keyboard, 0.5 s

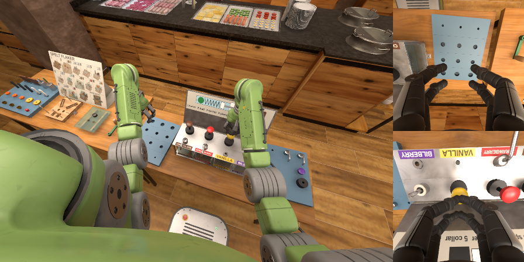R 179 609 402, 0 100 0, -95 -1 33, 0, tips 18 -2 144, 18 7 145, -18 5 146, -18 -5 146. L -268 606 484, 0 100 0, -95 0 32, 44, tips 18 30 146, 18 -30 147, -18 -30 147, -18 30 147. Base. Camera 837, 0 84 55, 100 0 0

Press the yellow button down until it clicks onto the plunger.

R> f5
